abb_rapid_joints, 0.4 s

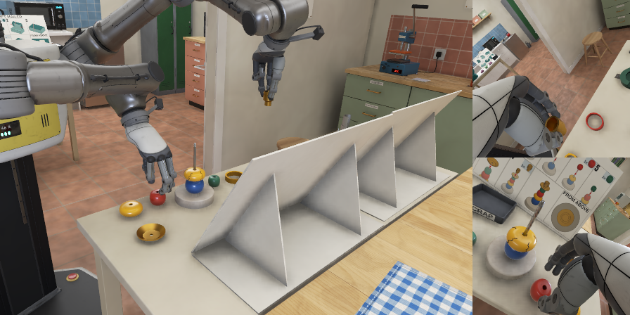R joints 100 23 -80 102 -114 98 -63, 518 87 56, 1 2 -100, 95 -31 0, 43, tips 13 19 134, 26 78 136, 7 79 135, -11 46 62. L joints 128 45 -137 70 132 -107 157, 652 375 249, 1 0 -100, 72 -69 0, 20, tips 15 -29 134, 26 -65 136, 7 -65 135, -11 -47 60. Torso joints 636. Base. Camera 1055 -493 473, -45 80 -40, 86 51 5
T_ROB_R: MoveAbsJ [99.7,22.9,-79.5,101.6,-114.3,97.6,-63.4], vmax, fine, tool0;
T_ROB_R: g_MoveTo 43.4;
T_ROB_R: Set_thumb [13.3,18.8,134.3];
T_ROB_R: Set_index [26.1,77.7,135.6];
T_ROB_R: Set_middle [7.0,79.2,135.3];
T_ROB_R: Set_ring [-10.9,46.0,61.7];
T_ROB_L: MoveAbsJ [127.8,45.4,-137.0,70.3,131.9,-107.1,157.1], vmax, fine, tool0;
T_ROB_L: g_MoveTo 19.9;
T_ROB_L: Set_thumb [15.0,-28.5,133.9];
T_ROB_L: Set_index [26.3,-64.5,135.7];
T_ROB_L: Set_middle [6.5,-64.7,135.0];
T_ROB_L: Set_ring [-10.7,-46.8,60.2];
Set_torso [636.3];
Set_base [0.0,0.0,0.0];

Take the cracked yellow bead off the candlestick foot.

T_ROB_R: MoveAbsJ [102.5,28.9,-72.7,100.6,-112.2,89.1,-73.4], vmax, fine, tool0;
T_ROB_R: g_MoveTo 74.8;
T_ROB_R: Set_thumb [10.9,3.7,134.3];
T_ROB_R: Set_index [25.6,96.2,135.7];
T_ROB_R: Set_middle [7.1,96.5,135.4];
T_ROB_R: Set_ring [-10.8,44.0,70.5];
T_ROB_L: MoveAbsJ [127.7,45.4,-137.0,70.2,131.9,-107.0,157.1], vmax, fine, tool0;
T_ROB_L: g_MoveTo 5.1;
T_ROB_L: Set_thumb [9.0,-42.5,129.9];
T_ROB_L: Set_index [24.1,-56.6,132.9];
T_ROB_L: Set_middle [6.4,-59.8,132.2];
T_ROB_L: Set_ring [-10.7,-46.1,60.6];
Set_base [0.0,-0.1,0.0];
